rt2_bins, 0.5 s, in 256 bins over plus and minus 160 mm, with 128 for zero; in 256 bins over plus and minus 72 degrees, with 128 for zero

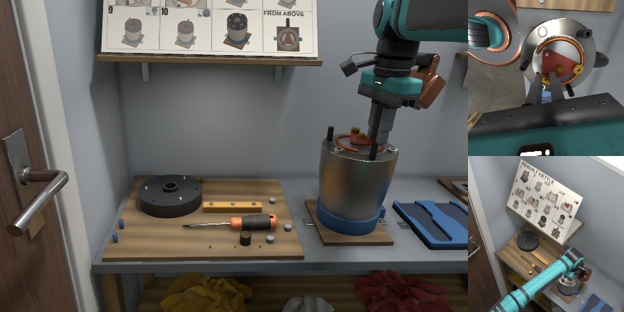R 458 57 224, 0 0 -100, 84 54 0, 16. Base. Camera -226 185 451, 89 22 -41, 25 -97 3

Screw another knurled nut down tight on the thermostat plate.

0 128 128 128 127 128 50 235 128 128 128
